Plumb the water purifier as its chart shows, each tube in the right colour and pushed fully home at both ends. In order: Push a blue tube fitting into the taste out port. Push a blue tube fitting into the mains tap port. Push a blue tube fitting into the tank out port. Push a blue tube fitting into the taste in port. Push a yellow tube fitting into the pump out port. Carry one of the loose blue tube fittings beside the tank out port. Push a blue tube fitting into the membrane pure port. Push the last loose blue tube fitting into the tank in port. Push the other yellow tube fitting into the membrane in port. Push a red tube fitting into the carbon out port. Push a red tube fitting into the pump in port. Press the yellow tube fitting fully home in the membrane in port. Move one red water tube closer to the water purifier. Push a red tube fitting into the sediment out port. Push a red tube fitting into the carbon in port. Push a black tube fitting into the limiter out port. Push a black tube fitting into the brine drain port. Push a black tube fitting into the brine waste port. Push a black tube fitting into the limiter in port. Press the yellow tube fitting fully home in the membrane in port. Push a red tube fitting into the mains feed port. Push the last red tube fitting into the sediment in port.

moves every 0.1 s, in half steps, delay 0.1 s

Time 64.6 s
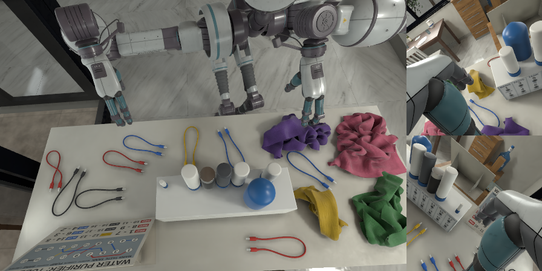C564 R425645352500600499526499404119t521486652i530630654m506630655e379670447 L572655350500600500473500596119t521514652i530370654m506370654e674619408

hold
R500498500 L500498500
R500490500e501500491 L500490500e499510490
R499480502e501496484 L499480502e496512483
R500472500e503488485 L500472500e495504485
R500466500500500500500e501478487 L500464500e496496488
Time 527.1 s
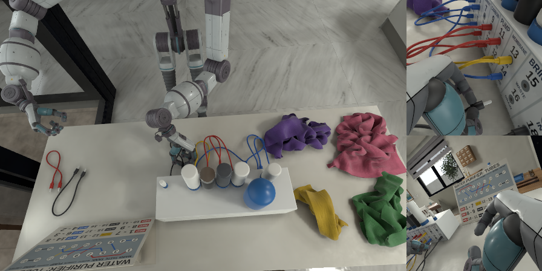C564 R338696362590544496504483402011t524536633i526581635m509554593e291644496 L463734326484580442403477494000t523457634i528431637m509444578e507713447

L500498500507502500500t502484492i502516490m500500501
L499498497514504500500t503482491i502518489
L500496496519506500500t503479489i503520487e476494482
L499498497522506500500t504477487i504522485e464496489
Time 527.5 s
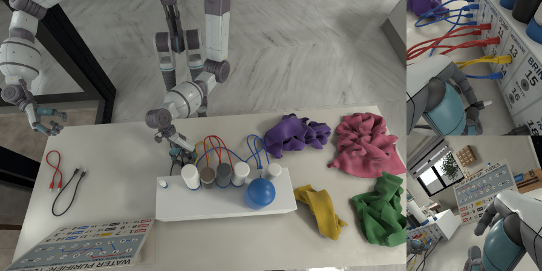C564 R338695362590544496504483402011t524536633i526581635m509554593e291644496 L463734326484583446403477494000t524457634i528431637m509444578e506713446

L499498497519504500500t504475486i505524484
L499498497514504500500i505524483
hold
hold
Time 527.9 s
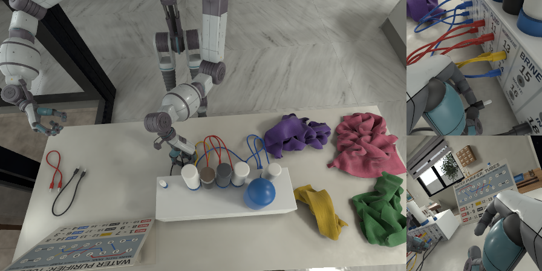C564 R338696362590544496504483402011t524536633i526581635m509554593e291644496 L463734326482589458403478494000t523457634i527431637m509444579e501712443

hold
hold
hold
hold
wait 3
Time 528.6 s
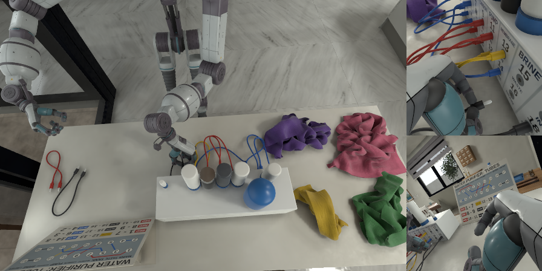C564 R338696362590544496504483402011t524536633i526581635m509554593e291644496 L463734326482589459403478495000t524457634i527430638m509444579e501711442

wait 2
L502498482504500500500e507490474
L503496466509500501500e504480453
L505494456507502500500e501478451
L503498459506502502500e506480457
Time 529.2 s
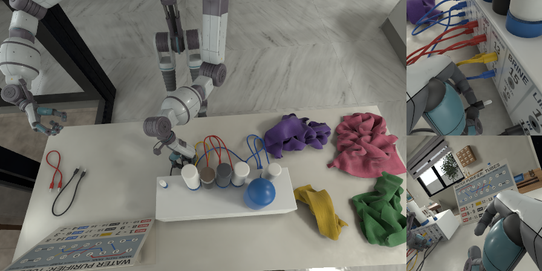C564 R338695362590544496504483402011t524536633i526581635m509554593e291644496 L463733322482591462403478494000t524457634i527430638m509444579e501709437

L502500471e510484466
L503496481
L501498487506502499500
L500496488510502499500
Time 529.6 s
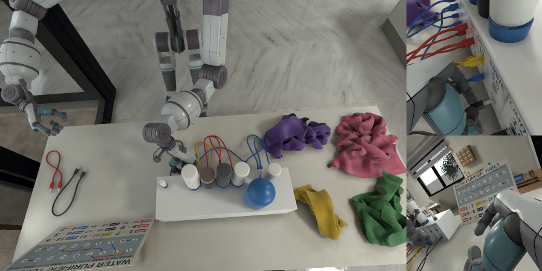C564 R338695362590544496504483402011t524536633i526581635m509554593e291644496 L464733316482591463403478493000t523457634i527430638m509444579e502706431

L500494488e502488478
L500496488502500501500e512492481
L504498491e510494488
Le505496492
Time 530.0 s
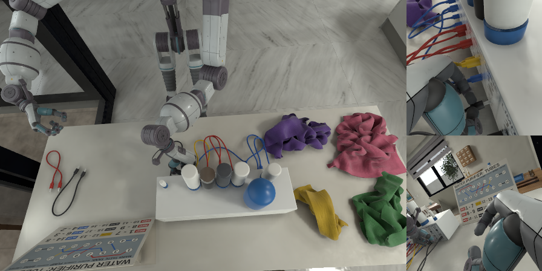C564 R338696363590544496504483402011t524536633i526581635m509554593e291644496 L463733315483592464403478490000t523457634i527430638m509444579e502705428

hold
hold
hold
L503500492491500499500e496506514
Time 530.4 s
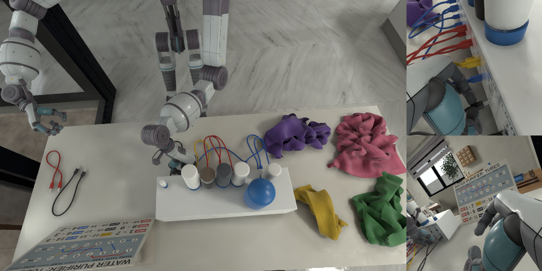C564 R338695362590544496504483402011t524536633i526581635m509554593e291644496 L464732315483592464403478490000t523457634i527430638m509444579e502705427

L502500489478498498500e498514529
L502500489471496498500e504516531
L504498486471492498500e509512523
L504496483481490500500e504500500
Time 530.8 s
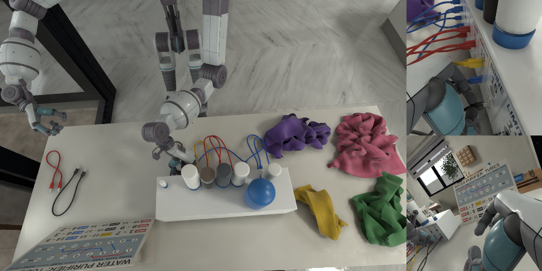C564 R338695362590544496504483402011t524536633i526581635m509554593e291644496 L464733313486585449403479490000t522456634i527430638m509444579e502707432

L504494483492486502500e499492483
L504492479497484501500e497486472
L504496479497486501500e495484471
L506498480497490501500e496486476
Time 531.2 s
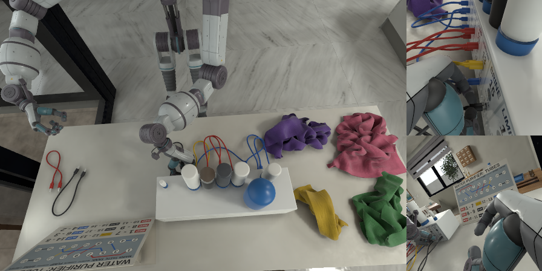C564 R338695363590544496504483402011t524536633i526581635m509554593e291644497 L464732311492582444404479482000t520456634i527430638m509444579e501706431

L508500484500494500500
L508502484
hold
L508502484499498502500
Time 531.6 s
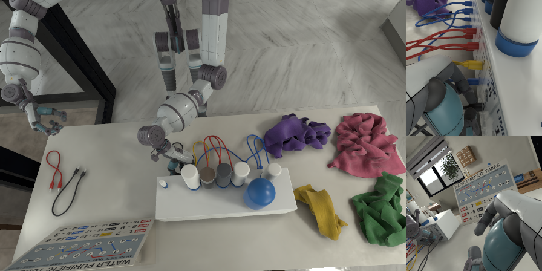C564 R338695363590544496504483402011t524536633i526581635m509554593e291644497 L464732311495582443405479478000t519456634i527430638m509444579e501705428

L508500484
hold
hold
L505500492t508478488i505522484m500501501
L501500498t507490494i502510491m500501506
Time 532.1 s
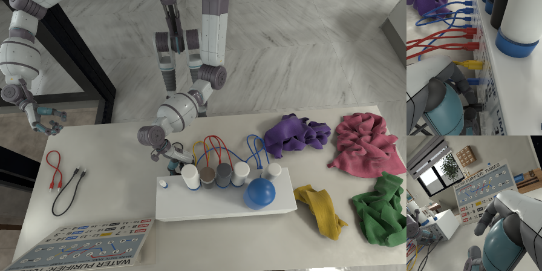C564 R338695363590544496504483402011t524536633i526581635m509554593e291644496 L464732311494582443405478478000t519456634i527430638m509444579e500705429

L500500500t505503499i500495496m500502510
L502498501500500500500t504508500i499490497m500500507
L505490510499506497500t504509501i499489499m500499505
L506482528497512493500i499491500m500500506e514518530
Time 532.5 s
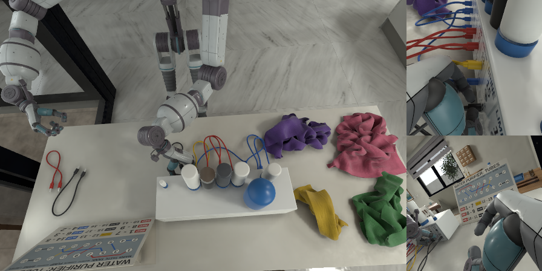C564 R338696362590544496504483402011t524536633i526581635m509554593e291644496 L464732310494582443405479479006t523461633i526423635m509445588e500705429

L503472552494518491500t501502500i499494500e516530556
L500460571490524489500
L496448581488526485500
L493438581488526485500i500499500
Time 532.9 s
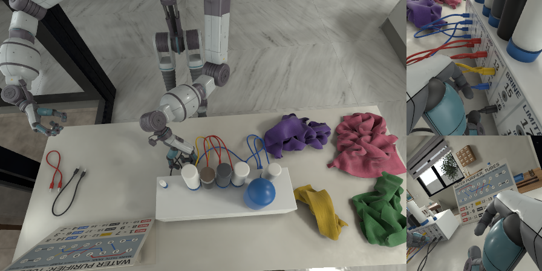C564 R338696362590544496504483402011t524536633i526581635m509554593e291644496 L463724324491579440401487497013t525464633i526416635m509446593e508711441

L492428576488522485500i500501500e536516547
L497422567490520486500e521514545
L510426566489522488500i500503500
L526434571488524490500e585500534
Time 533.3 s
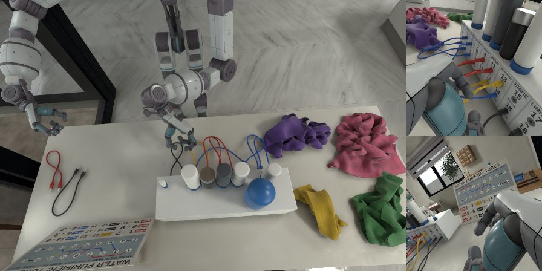C564 R338696362590543496504483402011t524536633i526581635m509554593e291644496 L463708339488575435401497514013t524465633i526417635m509446593e517714451

L544450576488528492500e620492539
R504498498500498500500 L560464577489530495500e636486559
R505502492501494503500 L570476576489532498500e646478577
R504502483500488507500 L572482573490532501500e655462585
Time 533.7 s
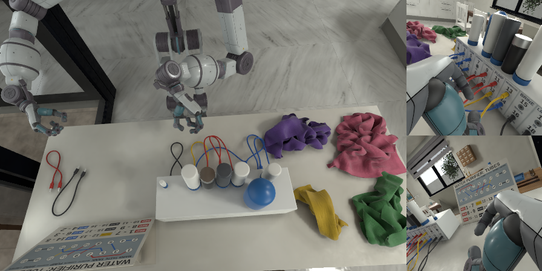C564 R339696362590544497505483402011t524536633i526581635m509554593e291644496 L472700354479571433405502532012t524465633i526419635m509446593e536713459

R505506477502484511500 L573486561490530501500e656444583
R507506471503482514500 L573488549490530501500
R509508470502480516500 L574492540492528502500
R509508470499480516500 L575494531492526502500
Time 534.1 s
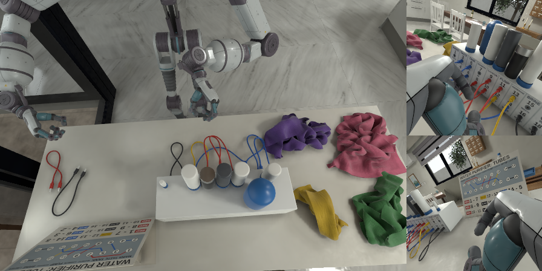C564 R340698358586551508518485403011t524536633i526581635m509554593e288640486 L487697366464567435415505552012t525465633i526419635m509446593e569702476

R508506469499480516500e502504442 L576494523492526502500
R506508468499478516500e510522444 L576496515493526503500
R509508468499478516500e516532446 L580498509493524503500
R509510468499478516500e520538446 L582500505493524503500
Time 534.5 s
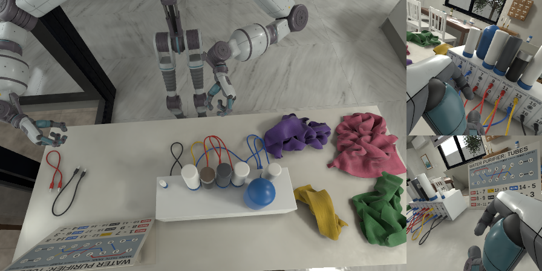C564 R341700351576561522537488408011t524536633i526581635m509554593e290643470 L505696371450562440427508568012t525465633i526419635m509446593e604669490

R510506466496478517500e522538443 L584498502492524505500
R512510467496476517500e522532440 L586500503492526505500
R511508469496476517500e520522439 L587500501492526505500
R511508469496476517500 L584500499493524503500
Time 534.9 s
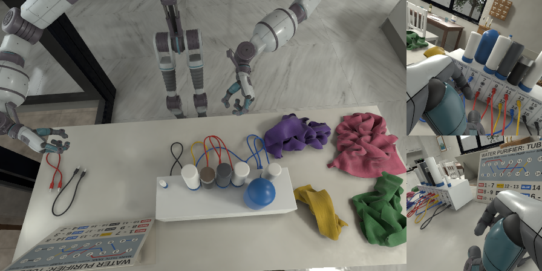C564 R342702346565569532551491415011t524536633i526581635m509554593e293649461 L520695373439558446439510579012t525465633i526419635m509446593e619642494

R509506468495478516500 L579500499495522504500
R509508470493478515500 L572502499495522504500e521342435
R508508472493480515500 L568502498495522504500e510366433
R508508472493480515500 L570500498495522504500e500402452
